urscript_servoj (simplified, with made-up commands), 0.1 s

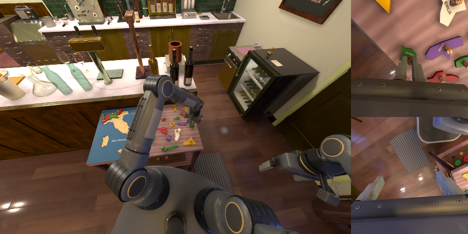R joints -5 -21 -16 126 -27 73 -2, 236 -331 287, 0 0 -100, 0 100 0, 110. L joints -15 65 2 79 -31 46 22, 530 32 31, 0 0 -100, 31 95 0, 10. Torso joints 493. Base. Camera 43 19 765, 56 16 -81, 28 -96 0
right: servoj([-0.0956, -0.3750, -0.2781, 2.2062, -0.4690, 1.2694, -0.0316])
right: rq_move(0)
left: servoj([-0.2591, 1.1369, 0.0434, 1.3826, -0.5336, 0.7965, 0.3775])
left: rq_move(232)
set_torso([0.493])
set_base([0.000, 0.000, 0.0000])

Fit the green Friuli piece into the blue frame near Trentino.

left: servoj([-0.2620, 1.0878, 0.0517, 1.3994, -0.5232, 0.8289, 0.3669])
left: rq_move(241)
set_base([0.000, 0.000, -0.0002])
